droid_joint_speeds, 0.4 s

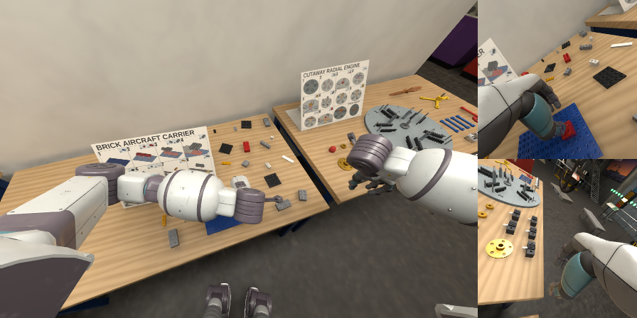R joints 64 69 -73 125 -136 111 -37, 490 -423 147, 0 0 -100, 1 -100 0, 43, tips 21 26 153, 30 89 154, 6 90 154. L joints 60 33 -91 129 10 -110 113, 433 32 59, 0 1 -100, -90 -43 0, 35, tips 21 -31 153, 29 -86 154, 5 -86 155. Torso joints 529. Base. Camera 149 9 735, 58 7 -82, 12 -99 0

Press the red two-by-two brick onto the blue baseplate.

[0.00, -0.01, 0.00, -0.01, 0.00, 0.00, 0.00, 0.64, 0.000, 0.000, 0.000, 0.000, 0.000, 0.000, 0.000, 0.000, 0.000, -0.05, 0.00, -0.02, -0.08, -0.06, 0.08, 0.00, 0.70, 0.000, 0.000, 0.000, 0.000, 0.000, 0.000, 0.000, 0.000, 0.000, 0.000, 0.000, 0.000, 0.000]
